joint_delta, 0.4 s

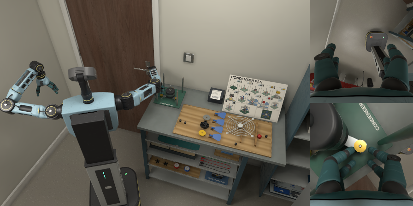R joints 76 57 -89 56 -101 99 65, 451 -520 37, -39 -18 -91, -42 91 0, 28, tips 19 -22 131, 19 22 131, -19 23 131, -19 -22 131. L joints 128 80 -94 121 -65 115 -44, 338 321 314, 0 0 -100, 0 -100 0, 112, tips 19 66 131, 19 -66 131, -19 -66 131, -19 66 131. Torso joints 733. Base. Camera -1144 -245 1457, 72 -10 -69, -18 -98 -4

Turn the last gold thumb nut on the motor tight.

R496526503553502502527501t499499500i500500500m500500500r500500500 L501501501502501501501500r500500500 B500500500
